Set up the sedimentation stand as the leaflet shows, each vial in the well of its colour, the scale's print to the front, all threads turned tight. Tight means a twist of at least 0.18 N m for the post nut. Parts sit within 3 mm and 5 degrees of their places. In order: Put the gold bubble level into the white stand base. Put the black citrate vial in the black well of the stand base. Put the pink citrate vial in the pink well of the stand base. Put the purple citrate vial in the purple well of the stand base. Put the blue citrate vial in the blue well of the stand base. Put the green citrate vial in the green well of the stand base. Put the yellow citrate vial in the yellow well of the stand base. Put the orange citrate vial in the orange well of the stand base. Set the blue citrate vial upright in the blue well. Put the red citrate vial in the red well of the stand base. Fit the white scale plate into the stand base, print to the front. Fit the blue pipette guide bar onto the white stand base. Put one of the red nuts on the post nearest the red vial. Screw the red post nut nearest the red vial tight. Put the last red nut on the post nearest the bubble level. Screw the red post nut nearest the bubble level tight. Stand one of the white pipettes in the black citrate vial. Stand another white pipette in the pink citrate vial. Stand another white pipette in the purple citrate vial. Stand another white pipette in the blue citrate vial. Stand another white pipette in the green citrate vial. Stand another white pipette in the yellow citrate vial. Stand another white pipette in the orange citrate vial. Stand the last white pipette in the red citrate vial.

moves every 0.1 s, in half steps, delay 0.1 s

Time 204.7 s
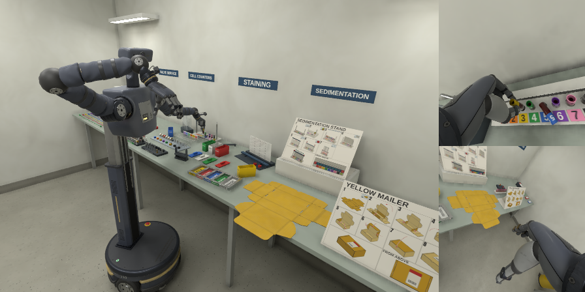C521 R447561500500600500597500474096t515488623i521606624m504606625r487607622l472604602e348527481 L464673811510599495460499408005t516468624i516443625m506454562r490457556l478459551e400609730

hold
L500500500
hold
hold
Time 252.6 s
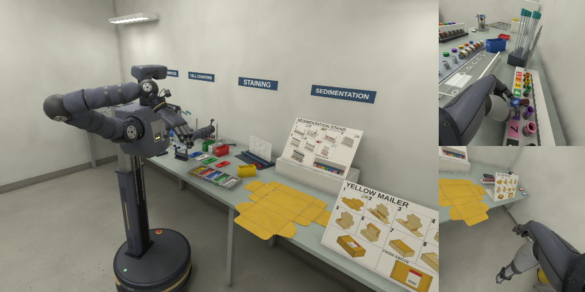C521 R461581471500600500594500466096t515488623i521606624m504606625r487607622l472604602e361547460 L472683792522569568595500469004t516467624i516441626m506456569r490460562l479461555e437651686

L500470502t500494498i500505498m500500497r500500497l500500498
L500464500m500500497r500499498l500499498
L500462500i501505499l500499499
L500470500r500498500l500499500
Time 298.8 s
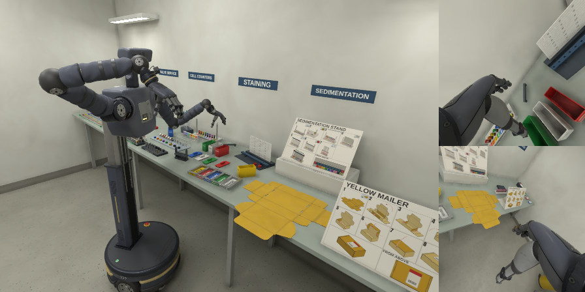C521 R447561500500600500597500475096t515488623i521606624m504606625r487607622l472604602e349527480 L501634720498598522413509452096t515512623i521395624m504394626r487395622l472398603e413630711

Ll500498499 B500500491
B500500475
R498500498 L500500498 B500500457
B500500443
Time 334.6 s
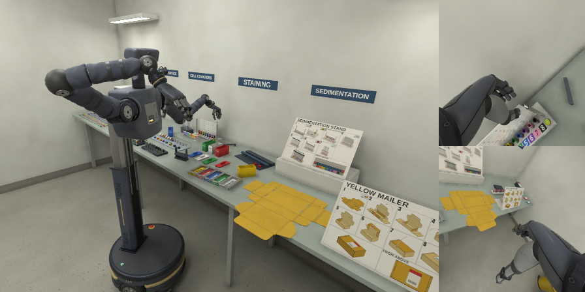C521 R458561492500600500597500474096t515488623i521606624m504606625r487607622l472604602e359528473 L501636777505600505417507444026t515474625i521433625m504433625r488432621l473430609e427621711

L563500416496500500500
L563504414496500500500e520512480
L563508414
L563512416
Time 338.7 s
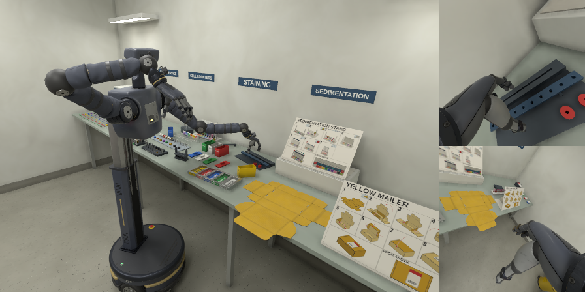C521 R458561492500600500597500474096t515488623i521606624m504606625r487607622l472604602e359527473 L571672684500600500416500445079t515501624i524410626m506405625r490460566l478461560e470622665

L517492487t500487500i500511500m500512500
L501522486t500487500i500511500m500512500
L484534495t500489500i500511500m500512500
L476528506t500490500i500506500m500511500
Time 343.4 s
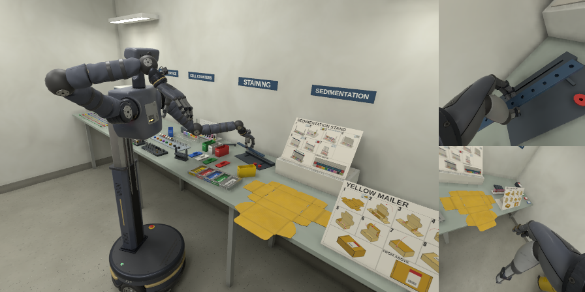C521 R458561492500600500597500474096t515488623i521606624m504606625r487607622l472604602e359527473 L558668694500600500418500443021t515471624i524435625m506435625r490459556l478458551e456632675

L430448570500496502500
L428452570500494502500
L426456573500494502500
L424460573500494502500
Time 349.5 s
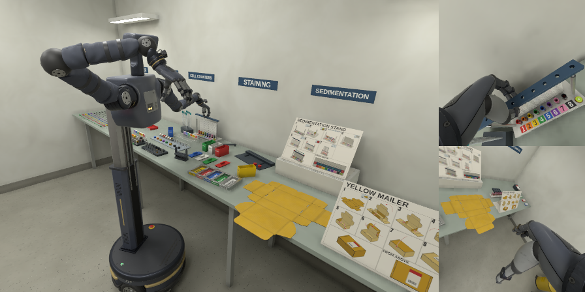C521 R458544492500600500597500474096t515488623i521606624m504606625r487607622l472604602e359511473 L472639805499600501432500427021t515471624i524435625m506435625r490457555l478458551e419598718

L498508498
L498504498
L498502498500502500500
L498502498
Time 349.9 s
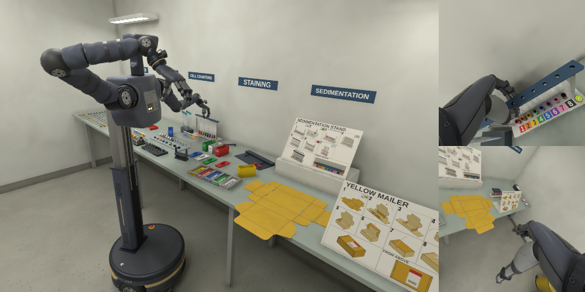C521 R458544492500600500597500474096t515488623i521606624m504606625r487607622l472604602e359511473 L471641805499600501431500427021t515471624i524435625m506435625r490457555l478458551e418598718

L498506498
L500508500
L502508502498500498500
L500504500
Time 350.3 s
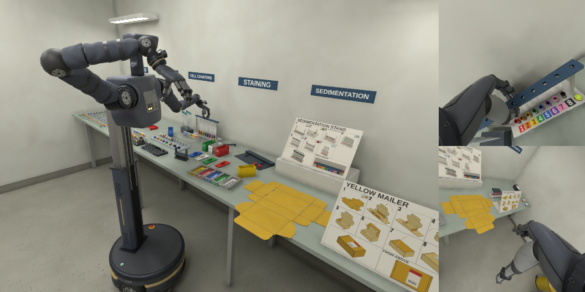C521 R458544492500600500597500474096t515488623i521606624m504606625r487607622l472604602e359511473 L471642805499600501431500428021t515471624i524435625m506435625r490457555l478458551e419598718

L498504498500498498500
L496504496500496498500
L496504498
L500506500498500498500
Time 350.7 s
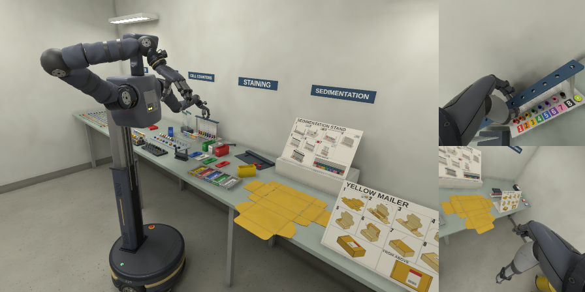C521 R458544492500600500597500474096t515488623i521606624m504606625r487607622l472604602e359511473 L471643805500600500432501426021t515471624i524435625m506435625r490457555l478458551e418599717

L502510502498502498500
L500510502
L500508500498500498500
L500508500
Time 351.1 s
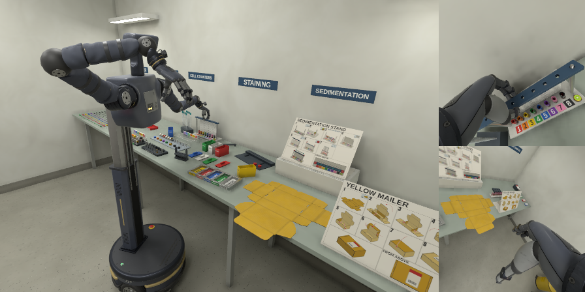C521 R458544492500600500597500474096t515488623i521606624m504606625r487607622l472604602e359511473 L471646805502600499432500427021t515471624i524435625m506435625r490457555l478458551e419599717

L500506500
hold
hold
L500500500
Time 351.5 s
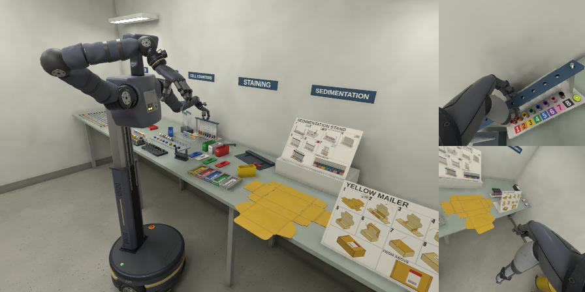C521 R458544492500600500597500474096t515488623i521606624m504606625r487607622l472604602e359511473 L471647805502600498432500427021t515471624i524435625m506435625r490457555l478458551e419598718

hold
Lt502485496i498509498m500508497
Lt501494499i499503499m500503499
Lt500501500i500499500m500499500
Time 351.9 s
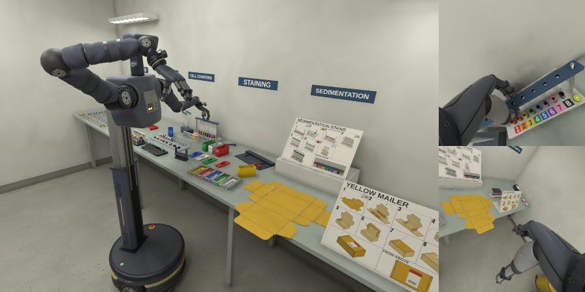C521 R458544492500600500597500474096t515488623i521606624m504606625r487607622l472604602e359511473 L471647805502600498432500427022t515472624i523435625m507435625r490457555l478458551e419598718

Lt500501500i501498500m500498500
Lt500502500i501497500m500497500
Lt500502500i500497500m500497500
Li500498500
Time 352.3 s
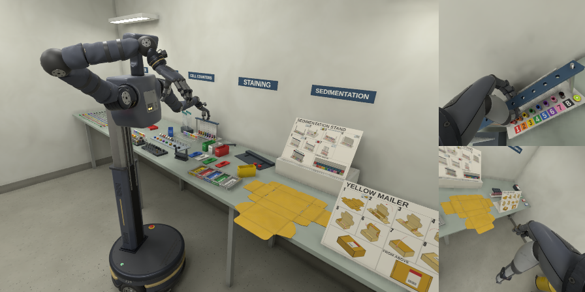C521 R458544492500600500597500474096t515488623i521606624m504606625r487607622l472604602e359511473 L471647805502600499432500427028t515474624i524432625m506431625r490457555l478458551e419598718

Lt500502500r500502502l500501502
Lt500502500i500499500r500501503l500501503
Lt500502500m500499500r500502507l501502506
L500498500l500501504
L500484498r500501503l500500503
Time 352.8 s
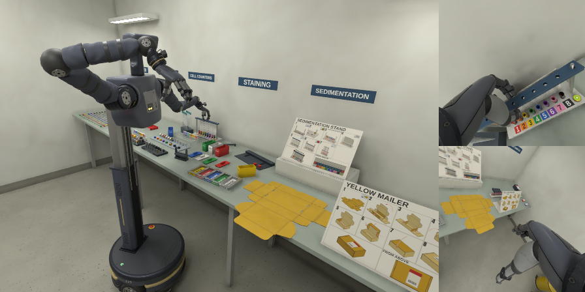C521 R458544492500600500597500474096t515488623i521606624m504606625r487607622l472604602e359511473 L471647805502600498432500427032t515476624i524430625m507430625r490459561l478460555e419598718

L500470498r500500502l500500502
L498468496r500500502
L497472490r500500502
L493482468r500500502l501500501
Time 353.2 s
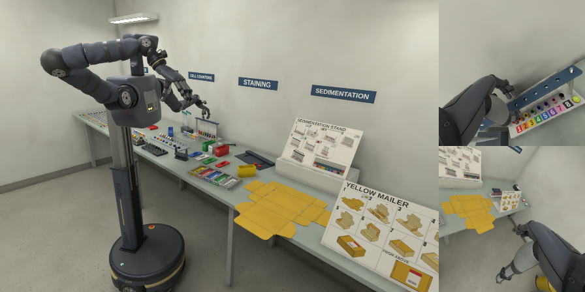C521 R458544492500600500597500474096t515488623i521606624m504606625r487607622l472604602e359511473 L471641804502600499432500427032t515477624i524430625m507429625r490460564l478460558e418599717

L491490445
L485494419
L482496403500498502500l500501501
L479504395
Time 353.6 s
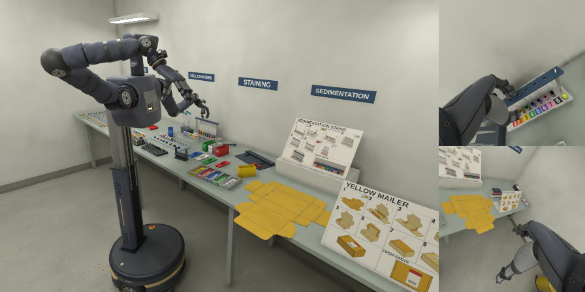C521 R458544492500600500597500474096t515488623i521606624m504606625r487607622l472604602e359511473 L469639791502600499432501427032t515477624i524430625m507429625r490460566l479460559e409612707

L479512395500498500500
L476518402
L474520410
L480516431
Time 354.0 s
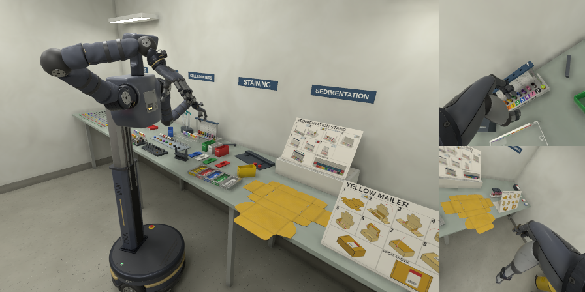C521 R458544492500600500597500474096t515488623i521606624m504606625r487607622l472604602e359511473 L464641770502600500433501426032t515477624i524430625m507429625r490460566l479461560e400624692

L486510453
L492506477
L497504492
hold
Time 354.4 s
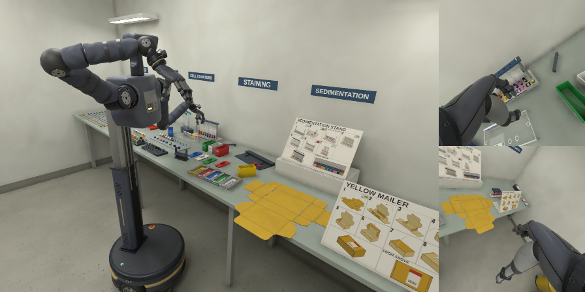C521 R458544492500600500597500474096t515488623i521606624m504606625r487607622l472604602e359511473 L461643761502600500433501426032t515477624i524430625m507429625r490460566l479461560e397626687

hold
hold
hold
B500500496
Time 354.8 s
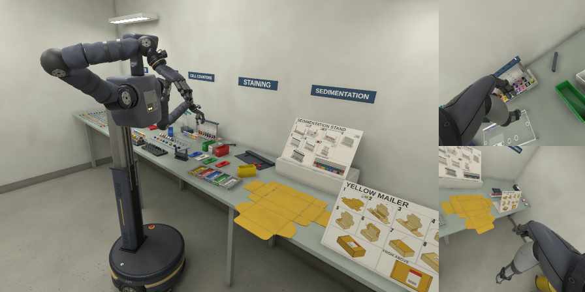C521 R458544492500600500597500474096t515488623i521606624m504606625r487607622l472604602e359511473 L461643761502600499433501426032t515477624i524430625m507429625r490460566l479461560e397626688

B500500485
B500500468
R498500498 L502498498 B500500452
R496500496 L504498496 B500500440
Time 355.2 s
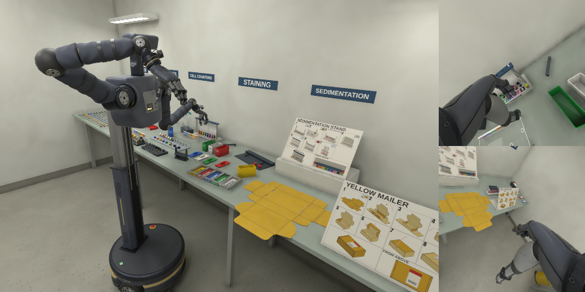C521 R449544486500600500594500466096t515488623i521606624m504606625r487607622l472604602e348511475 L475643753502600499427500432032t515477624i524430625m507429625r490460566l479461560e405626685

R496500496 B500500433
B500500432
B500500437
B500500447
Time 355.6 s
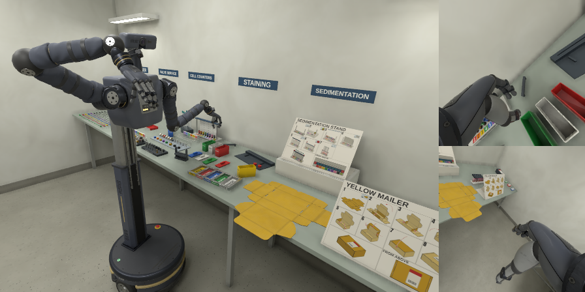C521 R424544473500600500586500448096t515488623i521606624m504606625r487607622l472604602e324511482 L503643730501600499415501447032t515477624i524430625m507429625r490460566l479461560e421626678

B500500461
R502500502 L498500502 B500500478
B501500489
R504500502 L498500504 B504500485
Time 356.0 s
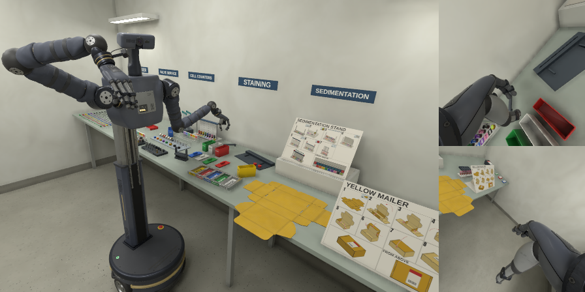C521 R414544470500600500581500442096t515488623i521606624m504606625r487607622l472604602e315511487 L513643720501600499411501454032t515477624i524430625m507429625r490460566l479461560e427626674

L502500502 B508500469
R502500498 L504500496 B512499451
R497502494 B516499439
B517499434
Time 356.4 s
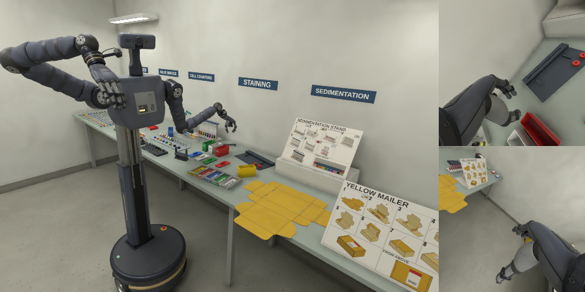C521 R401544464500600500573500432096t515488623i521606624m504606625r487607622l472604602e305511493 L532643698501600498406501466032t515477624i524430625m507429625r490460566l479461560e441626664

L500498496 B517499435
B515499441
B512499452
R500498504 B508500468
